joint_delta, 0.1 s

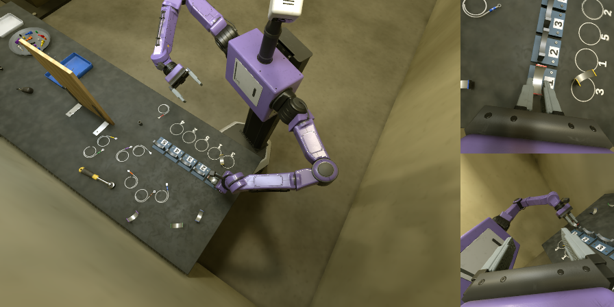R joints 153 62 21 127 40 -61 109, 374 -89 310, -13 99 -11, 90 7 -42, 94. L joints 110 76 55 114 91 59 -56, 475 261 70, 18 -45 -88, -93 -37 0, 19. Torso joints 738. Base. Camera 649 476 1132, -28 -26 -93, -81 58 8

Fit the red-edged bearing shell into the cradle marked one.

R500500500500500499500500 L484491494493504473504492 B500500500
